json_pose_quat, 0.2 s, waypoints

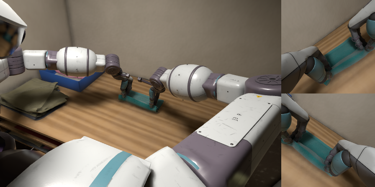R 783 -85 58, -13 5 -99, 99 6 -13, 0, tips 22 45 153, 30 66 155, 6 64 154. L 793 96 58, -12 -3 -99, -98 14 12, 0, tips 22 -44 153, 29 -66 154, 6 -63 154. Base. Camera 18 -248 683, 77 24 -58, 36 -93 9
{"right": {"position": [0.783, -0.085, 0.058], "rotation": [0.063, -0.685, -0.725, 0.027], "gripper": 0.000, "thumb": [0.022, 0.045, 0.153], "index": [0.030, 0.066, 0.155], "middle": [0.006, 0.064, 0.154]}, "left": {"position": [0.793, 0.096, 0.058], "rotation": [0.058, 0.656, -0.752, -0.028], "gripper": 0.000, "thumb": [0.022, -0.044, 0.153], "index": [0.029, -0.066, 0.154], "middle": [0.006, -0.063, 0.154]}, "base": [0.000, 0.000, 0.000]}

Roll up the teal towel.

{"right": {"position": [0.794, -0.086, 0.061], "rotation": [0.097, -0.690, -0.715, 0.050], "thumb": [0.023, 0.058, 0.149], "index": [0.029, 0.058, 0.152], "middle": [0.006, 0.061, 0.153]}, "left": {"position": [0.804, 0.096, 0.061], "rotation": [0.090, 0.659, -0.744, -0.058], "thumb": [0.023, -0.055, 0.150], "index": [0.029, -0.059, 0.152], "middle": [0.006, -0.060, 0.153]}}
